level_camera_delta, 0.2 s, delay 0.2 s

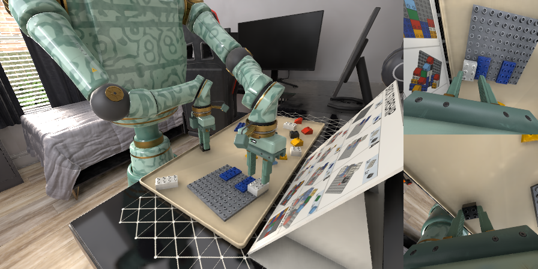R -15 341 658, 0 100 0, 39 0 -92, 30. L 125 318 418, 0 100 0, -56 0 83, 35. Base. Camera 372, -3 42 91, 100 7 0

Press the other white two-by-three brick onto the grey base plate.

R515468474500496500470 L543488571501530500507 B500500500
